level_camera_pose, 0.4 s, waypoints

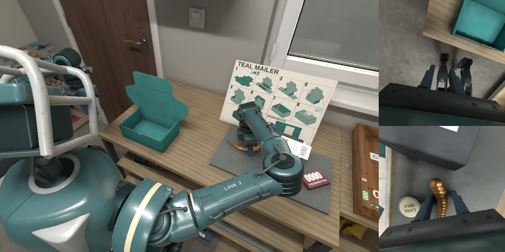R 243 673 567, 20 98 -2, -8 0 -100, 45. L -385 489 602, 1 100 -2, 92 -1 -40, 34. Base. Camera 701, -1 69 73, 100 2 0
R561668392520598498492500400045 L404622401501600498592499460034 B500500500

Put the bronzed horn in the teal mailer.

R561668392520598499494500400039
